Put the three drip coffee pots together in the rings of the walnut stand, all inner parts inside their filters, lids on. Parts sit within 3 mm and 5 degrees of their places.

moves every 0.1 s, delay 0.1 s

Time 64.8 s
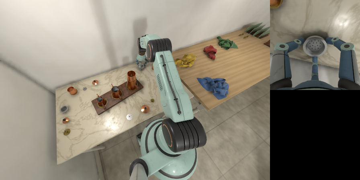C559 R511669421500600500404500472067t500459647i536521647m464521647e526569344

Rt500503499i496497499m504498499
Rt500508498i490494498m509494498
Rt500513497i484491496m514491496
R500498500
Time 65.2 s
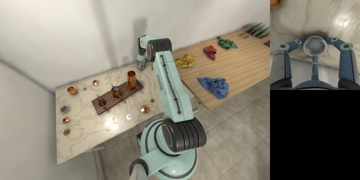C559 R511669421500600500404500472064t500461647i535520647m465520647e526569344

R499487498t500512497
R498474495m514492496
R496463488
R494457481
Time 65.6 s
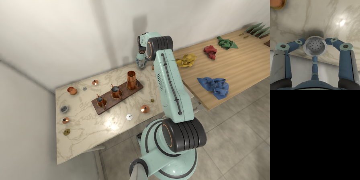C559 R511663420500600500404500472062t500462647i534520647m465520647e526564342

R492455475
R490457472
R489459469
R488460467
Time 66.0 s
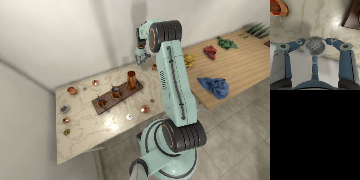C559 R507644410500600500404500472062t500462647i534520647m465520647e525545332

R488462466
R488463464
R487465463
R487468462
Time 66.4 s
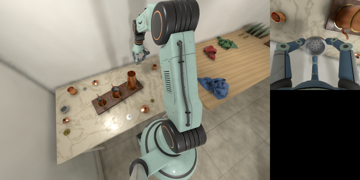C559 R502627394500600500404500472062t500462647i534520647m465520647e524528318

R485471459
R485475457
R484481455
R484488455
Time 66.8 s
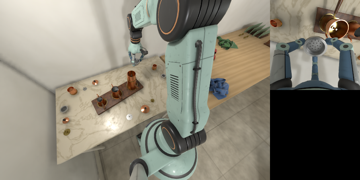C559 R496615376500600500404500472062t500462647i534520647m465520647e525516302

R486498462
R490505471
R494508485
R498508496
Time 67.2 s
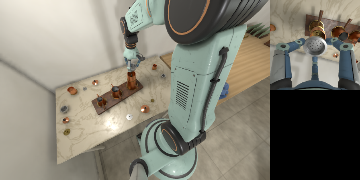C559 R490613360500600500404500472062t500462647i534520647m465520647e526510291

R500506500t500511497i486490496
hold
R500500500
hold
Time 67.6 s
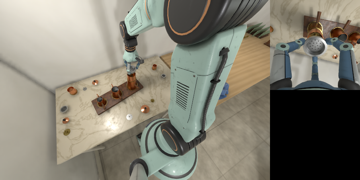C559 R490615358500600500404500472062t500462647i534520647m466520646e525510291

hold
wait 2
R499507500
R499514501
R499515501
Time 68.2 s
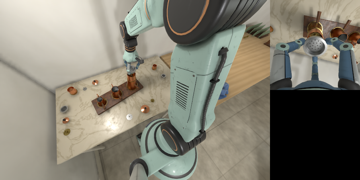C559 R490616359500600500404500472062t500462647i534520647m466520646e525511292

R500513500
R500511499
R500510500
R500510500
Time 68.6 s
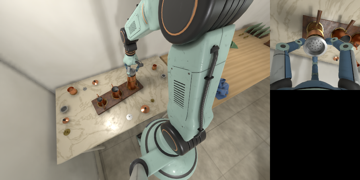C559 R490622359500600500404500472062t500462647i534520647m466520646e524512294

R501510499
R501506499
hold
hold
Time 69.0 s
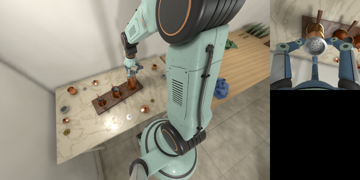C559 R490626358500600500404500472062t500462647i534520647m466520646e523513296

R501500499
R501500498
hold
hold
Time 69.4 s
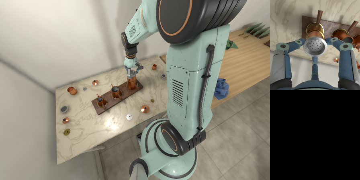C559 R490626358500600500404500472062t500462647i534520647m466520646e523513295

hold
hold
R500500500
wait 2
Rt500509498i489493497m511494497
Rt500503499i496498499m504498499
Rt500499500i501500500m499500500
Rt500497500i503501500m498501500
Rt500495500i505502500m496502500
Rt500491500i507504500m494504500
Rt500494500i505503500m494504500
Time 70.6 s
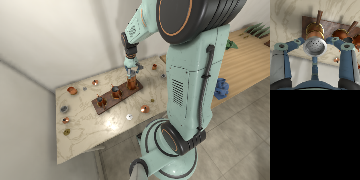C559 R490626358500600500404500472071t500457647i538522647m462522646e523513295

Rm498502500
R500498500
R500490500
R502481502
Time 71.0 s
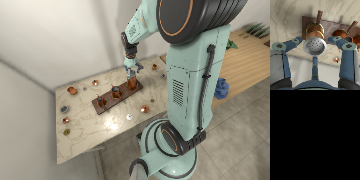C559 R490625358500600500404500472080t500452647i542524647m458524647e523513295

R512479511
R522482522
R530489531
R534496535
